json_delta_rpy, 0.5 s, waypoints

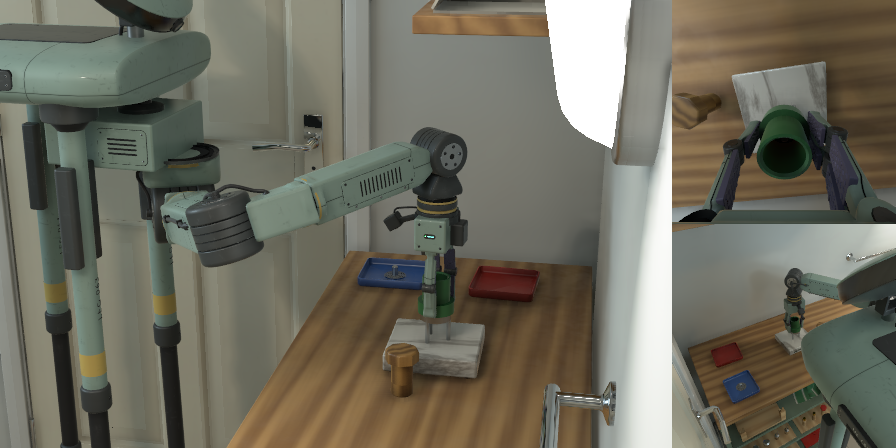R 684 -39 103, 0 0 -100, 5 100 0, 58. Base. Camera 1030 -1640 776, -29 90 -32, 95 30 -1

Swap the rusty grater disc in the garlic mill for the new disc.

{"arm": {"position": {"x": 0.0, "y": -0.1, "z": -0.1}, "rotation": {"roll": 0.0, "pitch": 0.0, "yaw": -25.1}, "grip": 0.57}, "base": {"forward": -0.2, "left": 0.0, "turn_left": 0.0}}
